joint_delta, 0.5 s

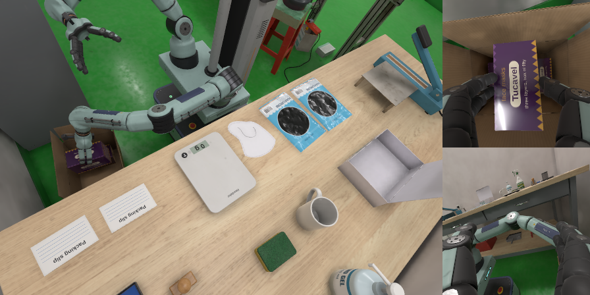R joints 2 25 -3 99 31 105 -43, 542 -44 843, -13 99 -7, 91 9 -40, 152, tips 0 -92 177, 15 90 178, -15 90 178. L joints 10 78 46 66 -105 72 109, 786 52 375, 27 -1 -96, -25 -97 -6, 84, tips 0 55 177, 15 -47 178, -15 -55 178. Torso joints 97. Camera 708 782 1576, -40 -28 -87, -79 58 18

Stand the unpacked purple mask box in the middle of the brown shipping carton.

R501501500500500500499500 L498600452438465411547485t500486499i500504500m500519498
